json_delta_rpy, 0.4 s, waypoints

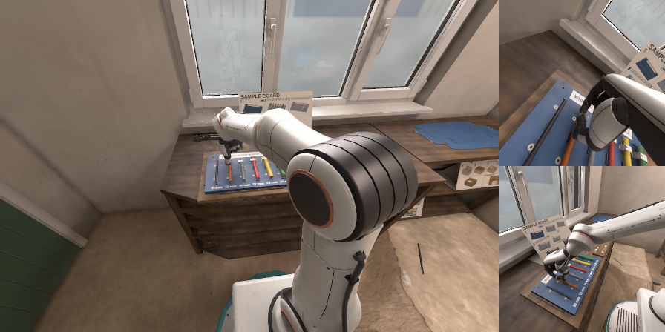R 643 174 63, -1 -1 -100, 100 0 -1, 0, tips 25 52 154, 26 80 157, 9 64 89, -14 60 79, -31 60 72. Base. Head -7 42. Camera 24 147 578, 74 -9 -67, -12 -99 0

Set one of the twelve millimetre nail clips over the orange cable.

{"arm": {"position": {"x": 0.0, "y": 2.2, "z": -13.3}, "rotation": {"roll": -0.1, "pitch": -0.2, "yaw": -1.4}, "thumb": {"thumb_x": 0.7, "thumb_y": 5.8, "thumb_z": -2.2}, "index": {"index_x": 1.3, "index_y": -6.0, "index_z": -2.3}, "middle": {"middle_x": 0.0, "middle_y": 0.0, "middle_z": -0.1}, "ring": {"ring_x": -0.2, "ring_y": 0.3, "ring_z": -0.4}, "little": {"little_x": 0.5, "little_y": 0.0, "little_z": 0.0}}, "base": {"forward": 0.2, "left": 0.1, "turn_left": 0.0}, "head": {"pan": 0.0, "tilt": -0.1}}
